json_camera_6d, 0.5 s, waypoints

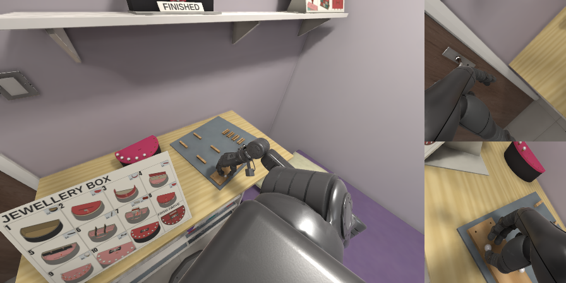R 65 154 678, -2 72 69, -97 -20 17, 17, tips 15 31 124, 24 63 125, 6 62 125, -10 40 66, -21 39 60. L -742 180 292, -1 72 69, 35 65 -67, 96, tips 15 13 123, 23 -104 125, 6 -106 126, -10 -40 66, -21 -39 59. Base. Head -47 43. Camera 629, 2 -72 -70
{"right": {"position": [0.065, 0.154, 0.678], "rotation": [-0.258, 0.667, -0.699, -0.966, -0.195, 0.170], "gripper": 0.017, "thumb": [0.015, 0.031, 0.124], "index": [0.024, 0.063, 0.125], "middle": [0.006, 0.062, 0.125], "ring": [-0.010, 0.040, 0.066], "little": [-0.021, 0.039, 0.060]}, "left": {"position": [-0.742, 0.180, 0.292], "rotation": [0.938, -0.231, 0.259, 0.347, 0.652, -0.675], "gripper": 0.096, "thumb": [0.015, 0.013, 0.123], "index": [0.023, -0.104, 0.125], "middle": [0.006, -0.106, 0.126], "ring": [-0.010, -0.040, 0.066], "little": [-0.021, -0.039, 0.059]}, "base": [0.000, 0.000, 0.000], "head": [-0.826, 0.755]}

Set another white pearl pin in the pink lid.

{"right": {"position": [0.064, 0.164, 0.687], "rotation": [-0.258, 0.667, -0.699, -0.966, -0.195, 0.170], "gripper": 0.017, "thumb": [0.015, 0.030, 0.125], "index": [0.024, 0.062, 0.126], "middle": [0.006, 0.063, 0.125], "ring": [-0.010, 0.041, 0.066], "little": [-0.021, 0.039, 0.060]}, "left": {"position": [-0.742, 0.180, 0.292], "rotation": [0.938, -0.232, 0.258, 0.347, 0.651, -0.675], "gripper": 0.096, "thumb": [0.015, 0.013, 0.123], "index": [0.023, -0.105, 0.125], "middle": [0.006, -0.106, 0.126], "ring": [-0.010, -0.040, 0.066], "little": [-0.021, -0.039, 0.059]}, "base": [0.000, 0.000, 0.000], "head": [-0.825, 0.755]}
